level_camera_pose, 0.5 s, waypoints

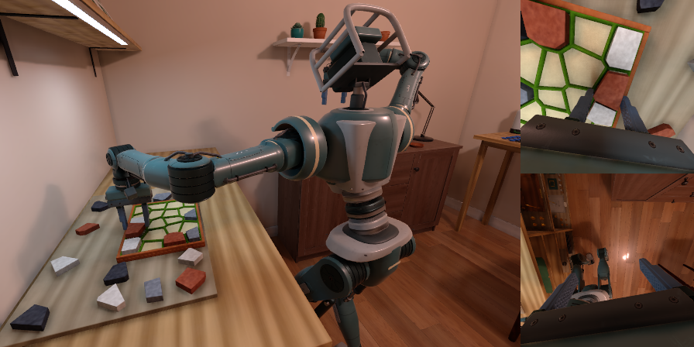R 332 102 1180, 0 100 0, 85 0 53, 110. L -375 407 654, 0 100 -1, -95 0 -31, 48. Base. Camera 462, 0 36 93, 100 1 0
R583526545500600500585500553110 L406602414500600499405500469048 B500500500

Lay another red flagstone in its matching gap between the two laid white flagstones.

L406604414500600500405500470064
